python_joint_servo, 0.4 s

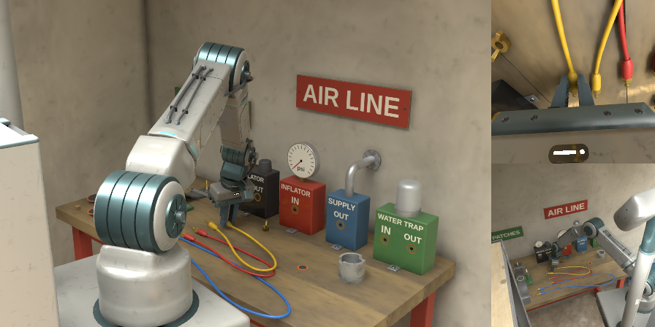R joints -32 60 10 80 5 29 -50, 543 433 20, 5 27 -96, -99 15 -1, 13. Torso joints 587. Camera -328 -740 660, 59 74 -31, 78 -62 0
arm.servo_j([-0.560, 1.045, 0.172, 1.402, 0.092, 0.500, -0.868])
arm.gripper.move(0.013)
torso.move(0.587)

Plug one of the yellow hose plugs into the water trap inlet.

arm.servo_j([-0.386, 0.860, 0.281, 1.690, 0.035, 0.473, -1.080])
arm.gripper.move(0.000)
